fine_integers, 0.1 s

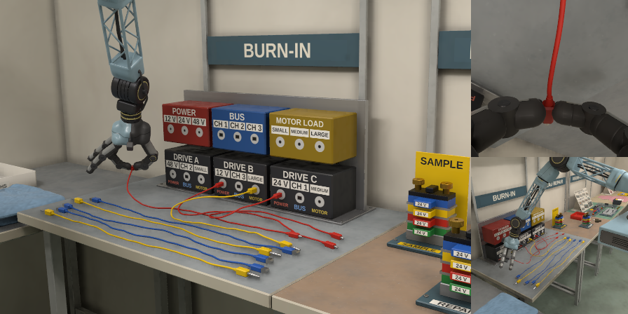R 770 348 932, 16 35 -92, -82 57 8, 5, tips 0 -16 157, 30 122 159, 0 13 159, -30 127 155. Camera -127 -1266 1330, 62 76 -20, 77 -63 -3
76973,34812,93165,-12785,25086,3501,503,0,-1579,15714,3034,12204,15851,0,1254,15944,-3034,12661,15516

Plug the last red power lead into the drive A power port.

77857,33772,93040,-10509,25943,2970,0,0,156,14667,3034,12210,15843,0,-1529,14026,-3034,12588,15593
